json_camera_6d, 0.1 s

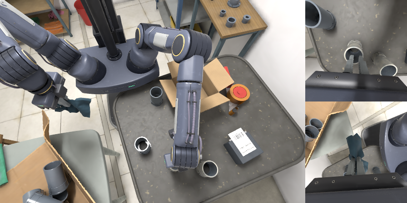R -318 4 581, 5 40 91, 7 -91 40, 4. L 104 247 663, 5 40 91, 98 -21 4, 14. Base. Camera 867, -5 -40 -91
{"right": {"position": [-0.318, 0.004, 0.581], "rotation": [-0.996, -0.042, 0.077, 0.069, -0.915, 0.398], "gripper": 0.004}, "left": {"position": [0.104, 0.247, 0.663], "rotation": [-0.210, -0.890, 0.405, 0.977, -0.211, 0.042], "gripper": 0.014}, "base": [0.000, 0.000, 0.000]}

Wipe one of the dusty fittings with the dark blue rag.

{"right": {"position": [-0.318, 0.004, 0.581], "rotation": [-0.996, -0.041, 0.078, 0.069, -0.915, 0.397], "gripper": 0.005}, "left": {"position": [0.104, 0.247, 0.663], "rotation": [-0.210, -0.890, 0.404, 0.977, -0.211, 0.042], "gripper": 0.014}, "base": [0.000, 0.000, 0.000]}
